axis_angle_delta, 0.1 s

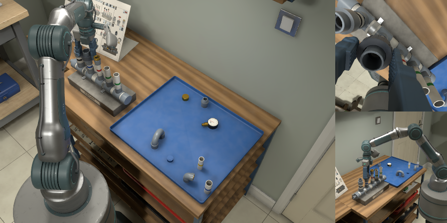R 513 381 206, 0 0 -100, 44 -90 0, 54. Base. Camera -138 -607 1209, 48 40 -78, 65 -76 1

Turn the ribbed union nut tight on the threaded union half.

position: -0.3 -0.1 -0.1; rotation: -0.01 0.01 -1.00 6.0; gripper: 5.4
base: 0.0 0.0 0.0
